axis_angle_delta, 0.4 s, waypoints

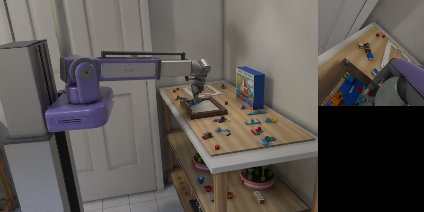R 581 405 50, 1 -3 -100, -14 99 -3, 0, tips 16 39 122, 15 65 122, 6 35 81, -9 30 72, -17 31 64. Base. Camera 355 -1212 582, 1 95 -33, 100 -3 -8

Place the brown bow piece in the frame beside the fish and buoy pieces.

position: 0.0 0.0 0.0; gripper: 0.6; thumb: 0.0 -0.8 0.0; index: 0.0 0.7 0.1; middle: 0.0 0.1 0.2; ring: 0.0 0.1 0.2; little: 0.0 0.0 0.2
base: 0.0 0.0 0.0
